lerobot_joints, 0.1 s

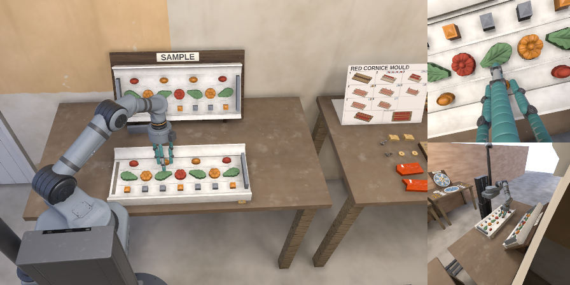R joints -47 89 64 63 -33 76 97, 452 -208 51, -26 -2 -97, -44 89 10, 48. Torso joints 822. Base. Camera -503 -326 1314, 64 -7 -76, -9 -100 2
{"j1.pos": -47.5, "j2.pos": 88.7, "j3.pos": 63.6, "j4.pos": 62.7, "j5.pos": -33.4, "j6.pos": 76.3, "j7.pos": 96.5, "grip.pos": 38, "t1.pos": 821.9, "forward.pos": 0.0, "left.pos": 0.0, "turn_left.pos": 0.0}

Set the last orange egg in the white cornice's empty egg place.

{"j1.pos": -47.5, "j2.pos": 88.7, "j3.pos": 63.6, "j4.pos": 62.7, "j5.pos": -33.4, "j6.pos": 76.3, "j7.pos": 96.5, "grip.pos": 46, "t1.pos": 822.0, "forward.pos": 0.0, "left.pos": -0.2, "turn_left.pos": 0.0}
